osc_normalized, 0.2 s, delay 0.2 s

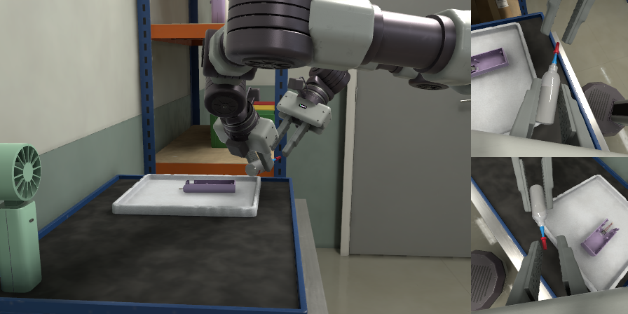R 545 197 113, 2 71 -70, 90 29 32, 24. L 521 261 95, 27 -64 -72, -96 -27 -13, 25. Camera -181 924 308, 75 -63 -20, -64 -76 0

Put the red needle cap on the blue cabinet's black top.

[0.001, 0.033, -0.033, 0.000, 0.000, 0.000, 0.55, 0.000, 0.002, -0.001, 0.000, 0.000, 0.000, 1.00]
